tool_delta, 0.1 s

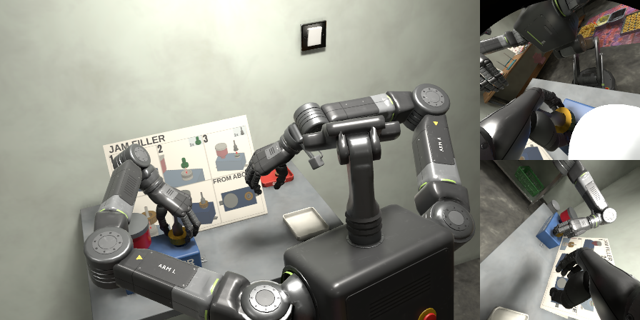R 17 761 1089, -6 96 29, -98 0 -21, 32, tips 15 23 124, 21 71 126, 4 71 125, -13 71 122, -28 73 109. L -219 845 1024, 1 100 0, -94 1 34, 45, tips 15 -16 124, 24 -76 126, 6 -77 125, -10 -43 56, -22 -42 51. Base. Camera 955, -4 53 85, 100 7 0

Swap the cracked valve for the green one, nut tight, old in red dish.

R500500500500500500501t500500500m500501500r500500500l501500499 L501500500500500491499t499501500m500499501r500500500l501500500 B500500500
